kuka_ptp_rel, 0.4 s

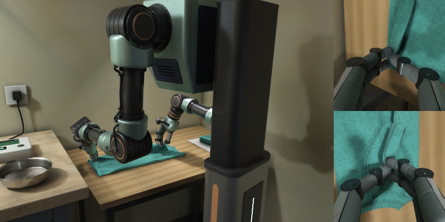R joints -14 -4 113 11 -80 7, 419 -166 54, 33 24 -91, 94 -19 29, 0, tips 0 -7 145, 12 3 147, -12 3 146. L joints 0 -2 90 27 -59 -25, 539 126 36, 51 -41 -75, -78 15 -61, 0, tips 0 8 146, 12 -2 147, -12 -5 147. Torso joints 774. Base. Camera -493 638 520, 71 -66 -24, -68 -73 1

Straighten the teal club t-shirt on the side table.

R: PTP_REL {A1 -2.76, A2 -0.41, A3 -0.80, A4 0.08, A5 4.06, A6 -1.32}
L: PTP_REL {A1 -1.28, A2 0.22, A3 0.09, A4 1.32, A5 2.34, A6 -1.65}
